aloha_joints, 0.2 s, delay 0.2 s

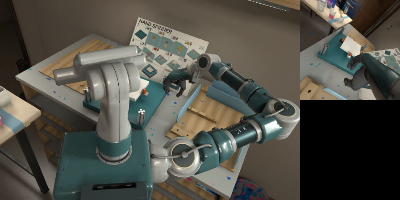R joints 113 75 -112 104 116 -56 -33, 504 -264 1007, 0 3 -100, 59 81 2, 33, tips 15 23 124, 24 71 125, 7 70 125, -10 41 66, -22 39 60. Torso joints 671. Base. Camera -275 -7 1708, 72 -14 -68, -11 -99 9
[1.969, 1.308, -1.950, 1.809, 2.025, -0.977, -0.571, 0.34, 0.015, 0.023, 0.124, 0.024, 0.071, 0.125, 0.007, 0.070, 0.125, -0.010, 0.041, 0.066, -0.022, 0.039, 0.060, 0.671, 0.000, 0.000, 0.000]

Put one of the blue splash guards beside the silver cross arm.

[1.920, 1.273, -1.992, 1.499, 2.159, -1.031, -0.862, 0.34, 0.015, 0.023, 0.124, 0.024, 0.071, 0.125, 0.007, 0.070, 0.125, -0.010, 0.041, 0.066, -0.022, 0.039, 0.060, 0.669, 0.000, 0.000, 0.000]
